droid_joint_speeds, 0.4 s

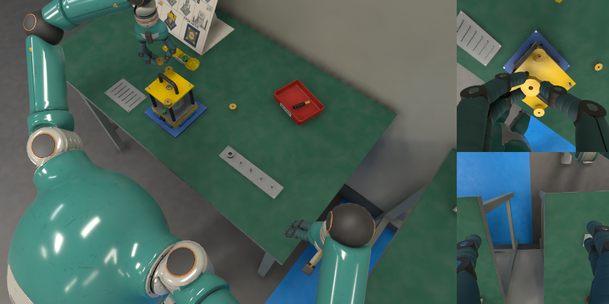R joints 115 127 -54 119 122 -108 -61, 322 -427 203, 1 1 -100, 0 100 1, 126, tips 0 -75 146, 12 74 147, -12 74 147. L joints 139 81 -75 99 -65 107 3, 487 248 219, 0 -1 -100, 64 -77 1, 14, tips 0 15 145, 12 -15 146, -12 -16 146. Torso joints 321. Base. Camera 98 -376 968, 33 31 -89, 65 -76 -2

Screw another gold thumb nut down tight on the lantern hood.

[0.00, 0.00, 0.00, 0.00, 0.00, 0.00, 0.00, 0.00, 0.000, 0.000, 0.000, 0.000, 0.000, 0.000, 0.000, 0.000, 0.000, 0.00, 0.32, 0.11, 0.54, 0.19, -0.04, 0.34, 1.00, 0.000, 0.000, 0.000, 0.000, 0.000, 0.000, 0.000, 0.000, 0.000, 0.000, 0.000, 0.000, 0.000]
